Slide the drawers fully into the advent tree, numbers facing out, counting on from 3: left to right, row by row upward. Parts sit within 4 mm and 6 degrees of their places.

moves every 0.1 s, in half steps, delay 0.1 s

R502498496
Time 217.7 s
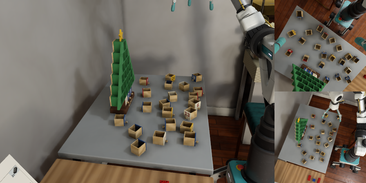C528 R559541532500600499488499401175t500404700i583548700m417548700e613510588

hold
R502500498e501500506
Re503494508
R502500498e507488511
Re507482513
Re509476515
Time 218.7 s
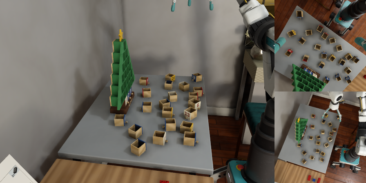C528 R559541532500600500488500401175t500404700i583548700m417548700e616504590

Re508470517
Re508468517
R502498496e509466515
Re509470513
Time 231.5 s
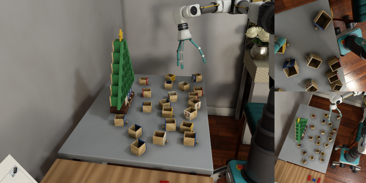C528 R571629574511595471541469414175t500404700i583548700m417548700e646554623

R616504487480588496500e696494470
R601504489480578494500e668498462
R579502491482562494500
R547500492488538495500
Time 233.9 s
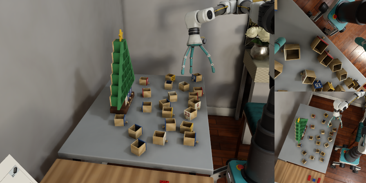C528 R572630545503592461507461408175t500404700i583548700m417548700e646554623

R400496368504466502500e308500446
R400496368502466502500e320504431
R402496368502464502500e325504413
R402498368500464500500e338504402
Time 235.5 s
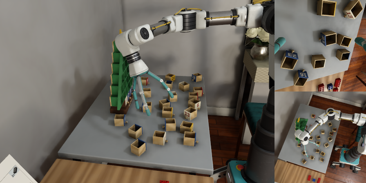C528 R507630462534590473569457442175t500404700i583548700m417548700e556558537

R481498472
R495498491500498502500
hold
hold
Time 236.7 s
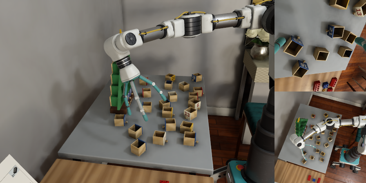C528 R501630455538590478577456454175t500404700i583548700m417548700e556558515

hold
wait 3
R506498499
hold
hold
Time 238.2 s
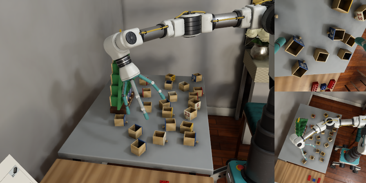C528 R500628457536591480582459461175t500404700i583548700m417548700e556557516

R446410579503412534500e503440508
R446408581507408533500e503438506
R455420570510416527500
R465436555510432521500
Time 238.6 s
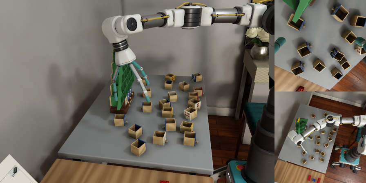C528 R491616470523597495597477503175t500404700i583548700m417548700e555547519

R481460534507458511500
hold
R500494504502492502500
R502498498
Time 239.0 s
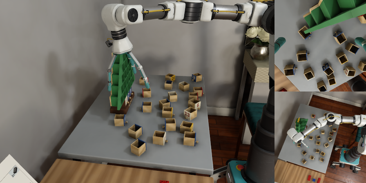C528 R485608478515599505594485532175t500404700i583548700m417548700e556542520

hold
hold
R502520476501516510500
R502544454502532520500
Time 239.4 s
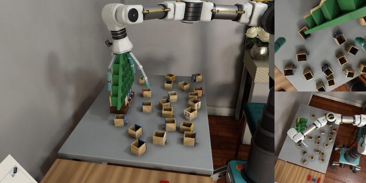C528 R485608479514599505593485533175t500404700i583548700m417548700e556542520

R501580422501554532500
R499602401498568540500e498544516
R499602400494568540500
R502584416491556535500
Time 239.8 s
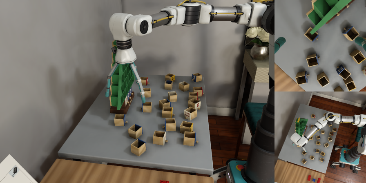C528 R483621466497600504600503503175t500404700i583548700m417548700e555549524

R503552446492536523500
hold
R501506490498508504500
hold
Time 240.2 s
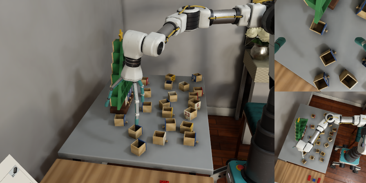C528 R483630458485599503597515482175t500404700i583548700m417548700e555552524

hold
hold
R502498498500502500500
R502498498500506500500
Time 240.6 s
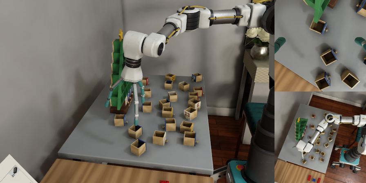C528 R482630458485599503597515481175t500404700i583548700m417548700e555553524

R502498498502510500500
R502498498502510500500
R502498498500508500500
hold
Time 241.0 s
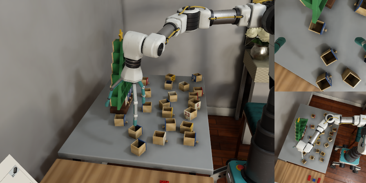C528 R483630458486599504596515477175t500404700i583548700m417548700e555553523

hold
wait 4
R500498498
hold
hold
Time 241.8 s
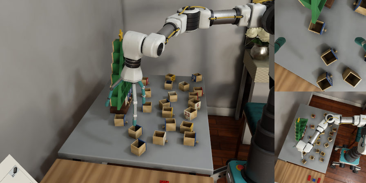C528 R482630458486599503596515475175t500404700i583548700m417548700e555553523

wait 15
R502498496
hold
hold
R502498498
Rt500502499i498499499m502499499
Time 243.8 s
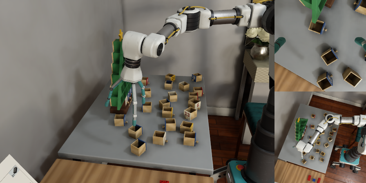C528 R482630457486599503596515475175t500404700i583548700m417548700e555553523

Rt500510502i490494503m510494503
Rt500522506i481489506m519489506
Rt500522505i481489505m519489505
Rt500522504i482490504m518490504
Rt500523502i487493501m513493501
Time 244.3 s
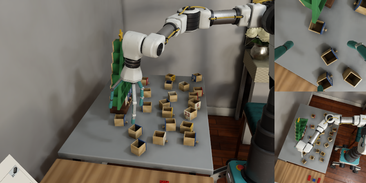C528 R482630457486599503596515475137t500426705i565537705m435537705e555553523

Rt500522501i490494500m510494500
Rt500522500i493496499m507496499
Rt500522499i493496499m507496499
Rt500522497i493496498m507496498
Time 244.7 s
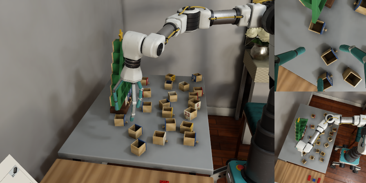C528 R482630457486599503596515475094t500455706i550529705m450529705e555553523

Rt500522496i494496498m506496498
Rt500521495i494496498m506496498
Rt500521494i494496498m506496498
Rt500520493i494497498m506496498
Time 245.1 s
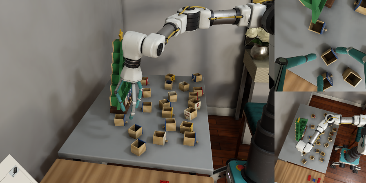C528 R482630457486599503596515475060t500486702i541524703m459524703e555553523

Rt500520491i494497497m506497497
R511498509498506500500t500519490
R527500529494516499500t500519490i498499499
R542502566486530499500t500515490
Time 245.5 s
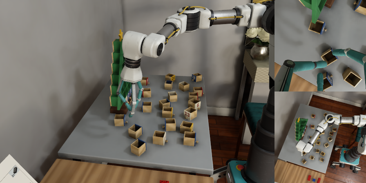C528 R482630458486599503596515475048t500514690i533519700m467519700e555553524

R552504607478546496500t500509492e515508656
R555506640475556492500e531512680
R556506656473560489500t500501499e549518687
R553510662473562487500e562524679
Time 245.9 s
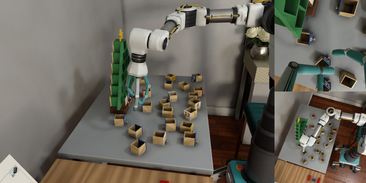C528 R491631475488599495586508449058t500530679i533519699m467519699e559554554

R549512663473562485500e573524666
R545514663474564481500e584524653
R541514663474562479500e590524637
R537518662476562480500e593522623
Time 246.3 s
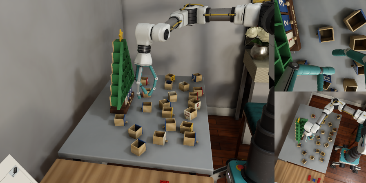C528 R498633499491598485566494425058t500530679i533519699m467519699e569557576

R535522664476562478500e590520607
R529526663478562476500e590516593
R523532663478560474500
R514538646480556474500
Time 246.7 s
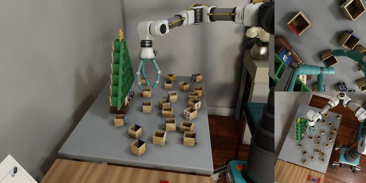C528 R504637525496596473533476409058t500530679i533519699m467519699e584561595

R501544613484546478500
R495538574490534483500
R495524536
R497508512498508496500
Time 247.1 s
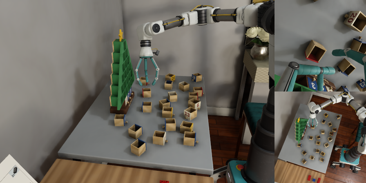C528 R505644546499593463501463407058t500530679i533519699m467519699e592565602

hold
R502498498
hold
R502502498
R502522498500498500500
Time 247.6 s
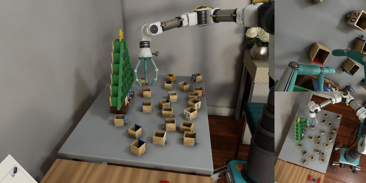C528 R504645547500593463499463407058t500530679i533519699m467519699e592565601

R500542498500494502500
R500552498
R500544498e493516491
R502528496
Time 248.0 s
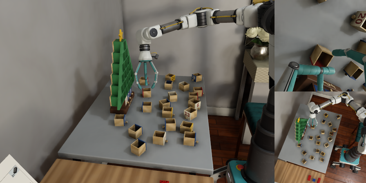C528 R504650547500593463501463407058t500530679i533519699m467519699e592567601

R502512496500500500500
hold
hold
hold
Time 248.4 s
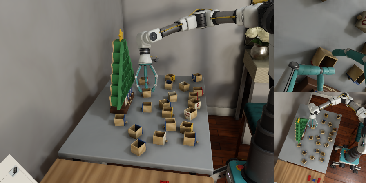C528 R504654547500593462502462407058t500530679i533519699m467519699e591568600

Ri492495500m507496500
Ri494496501m506497501
Ri494496501m506497501
Ri493497501m506497501
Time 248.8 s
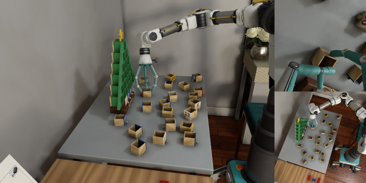C528 R504654547500593462502462407051t500530679i529516701m471517700e591568600

Ri492497500m506497501
Ri491498499m508497500
Ri492498499
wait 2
R502478498
R502456498502504500500
R508438497502518500500
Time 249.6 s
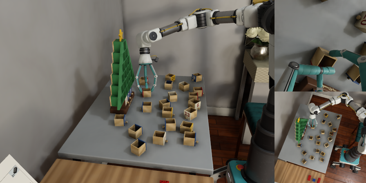C528 R504653547500593462501462407049t500530679i528514702m471515702e591568600

R519432492504536498500
R550438479506560499500
R579452467506580499500
R600490457502594500500e597490559
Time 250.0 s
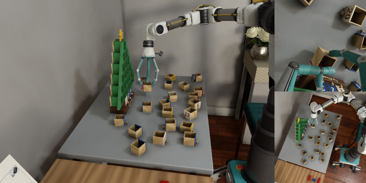C528 R508643546493594466480465408049t500530679i528514702m471515702e596564605

R603524455498596504500
R580550461494586503500
R553558473491568505500
R526550484492544503500
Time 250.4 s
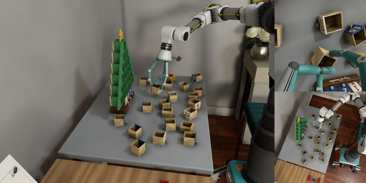C528 R522647541475594475438465430049t500530679i528514702m471515702e611564613

R511540491
R502524496
R502514498
hold
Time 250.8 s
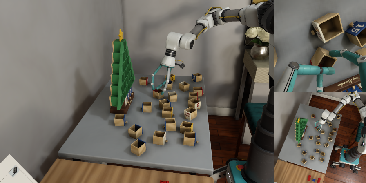C528 R523654540471593476429462440049t500530679i528514702m471515702e614568614

hold
hold
Ri505503500m495503500
Ri508505500m491505500
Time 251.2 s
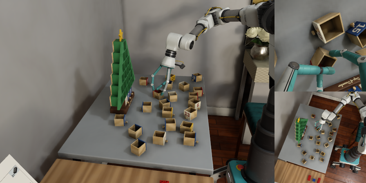C528 R523654540471593476429462440050t500530679i528514702m471515702e614569614

Ri509505500m491505500
Ri503502499m498502499
Ri498500499m503500499
Ri497499498m504499498
Ri498500499
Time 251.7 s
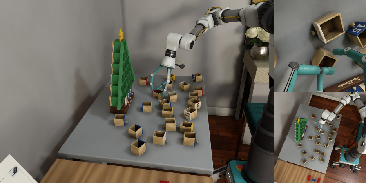C528 R523654540471593476429462440059t500530679i534519701m466519701e614569614

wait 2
R502474498502500500500
R500454498502498500500
R498448498504486498500
R498458498507468495500
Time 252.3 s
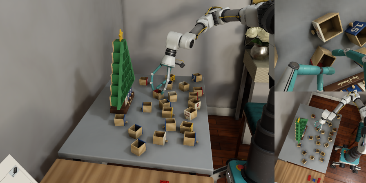C528 R523651540471593476429462440057t500530679i533519700m467519700e614568614

R492468501507444493500
R488474503507426491500
R481478506505416488500e448478477
R479482508503412490500e439480470
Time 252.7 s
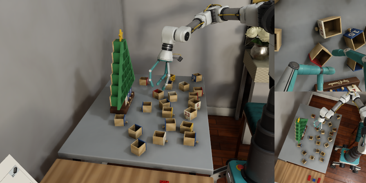C528 R523646540481594473446467423057t500530679i533519700m467519700e610564613

R475486510499408492500
R475492510493408493500
R473496510488408495500
R473500510484410495500
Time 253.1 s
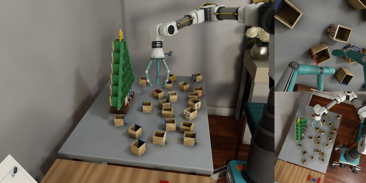C528 R520644542504594467495467406057t500530679i533519700m467519700e597562605

R475504510480410496500
R477508510476414498500e430518437
R483508506476426498500
R488508503478440500500
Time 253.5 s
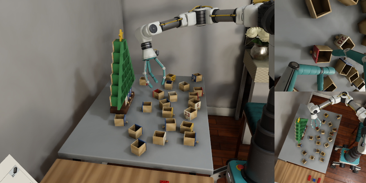C528 R517644543521591464535458416057t500530679i533519700m467519700e588565598

R496504500486462501500
R500502500
hold
R502498498500498500500
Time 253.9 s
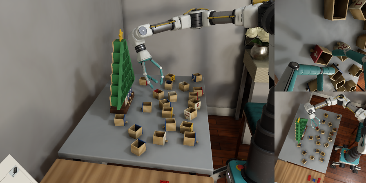C528 R516646544532587462555450433057t500530679i533519700m467519700e582567592

hold
hold
hold
R500522496500498500500
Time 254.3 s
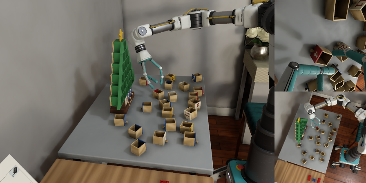C528 R516646544532587462556450434057t500530679i533519700m467519700e582567591

R497544492
R497556492500498500500
R499546494
R502528496
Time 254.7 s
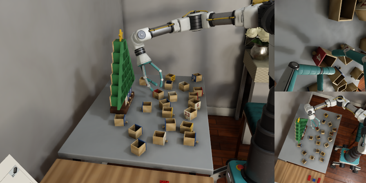C528 R515651543533586462556450434057t500530679i533519700m467519700e580570589

R502512498
hold
hold
hold
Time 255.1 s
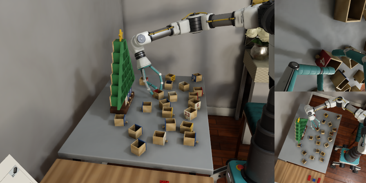C528 R515655543532587462556450434057t500530679i533519700m467519700e580572589

hold
Ri493496501m507496501
hold
Ri492496500m507496500
Ri492495499m508496499
Ri491495499m509496499
